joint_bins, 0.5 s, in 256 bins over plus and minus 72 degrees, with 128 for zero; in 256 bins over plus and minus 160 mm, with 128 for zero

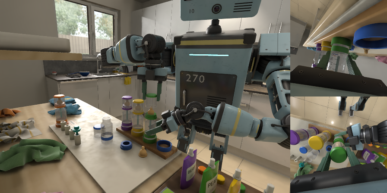R joints 100 42 -76 123 93 -101 68, 370 -158 222, 1 0 -100, -24 97 0, 48. L joints 61 16 -82 109 28 -41 24, 369 -156 75, 28 -81 -51, 94 33 1, 50. Torso joints 491. Base. Camera 907 128 380, -83 -49 -25, -51 86 3

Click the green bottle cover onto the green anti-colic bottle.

120 129 123 129 117 133 127 92 128 128 128 128 128 128 128 93 128 128 128 128
